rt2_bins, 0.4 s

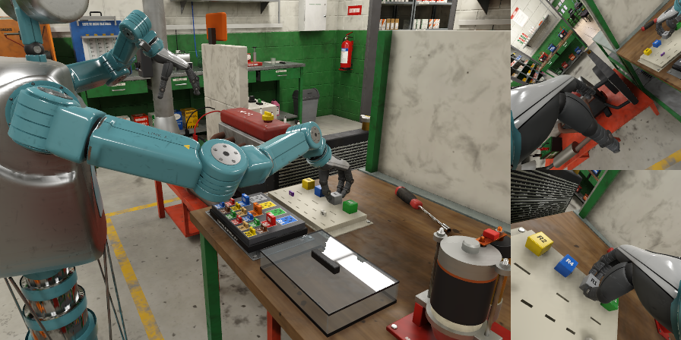R 721 -237 44, 10 0 -100, 100 0 10, 23, tips 15 28 124, 23 66 125, 6 66 125. L 443 187 288, 0 0 -100, -100 0 0, 96, tips 15 12 123, 21 -106 124, 4 -106 125. Base. Camera 72 -958 480, 45 82 -36, 87 -49 -2

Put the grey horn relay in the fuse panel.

0 128 128 138 128 128 128 236 129 135 124 127 123 126 128 124 126 128 128 128 128 128 128 0 128 128 128 128 128 128 128 128 128 128 128 128
